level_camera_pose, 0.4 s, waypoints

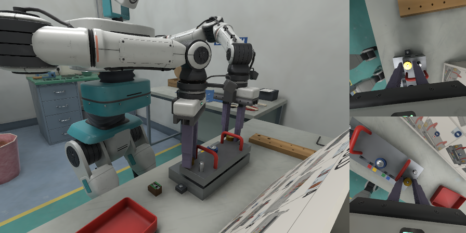R 40 262 431, 0 100 0, -33 0 -94, 33. L 191 260 575, 0 100 0, 71 0 -71, 33. Base. Camera 344, 0 32 95, 100 -1 0
R510566358500600500467500406033 L548565394500600500571500429033 B500500500

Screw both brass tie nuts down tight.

R510565358500600500517500401000 L547565394500600500596500473000
